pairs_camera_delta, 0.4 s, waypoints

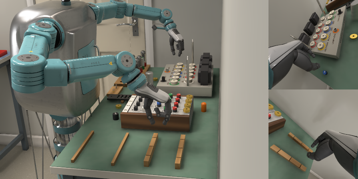R 79 101 1151, 6 93 36, 97 3 -23, 12, tips 15 28 124, 15 66 125, 6 44 75. L 238 -201 1994, 5 93 36, -62 -26 74, 15, tips 15 -26 125, 16 -67 125, 6 -44 74. Base. Camera 643, -6 -93 -36

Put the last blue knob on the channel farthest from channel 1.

R: position x=+0 y=+0 z=+0 grip=-1 thumb thumb_x=+0 thumb_y=+0 thumb_z=+0 index index_x=+0 index_y=+0 index_z=+0 middle middle_x=+0 middle_y=+0 middle_z=+0 | L: position x=+9 y=+39 z=+52 rotation rx=-0.1 ry=+1.6 rz=+0.0 grip=-1 thumb thumb_x=+0 thumb_y=+0 thumb_z=-1 index index_x=+0 index_y=+0 index_z=+0 middle middle_x=+0 middle_y=+0 middle_z=+0
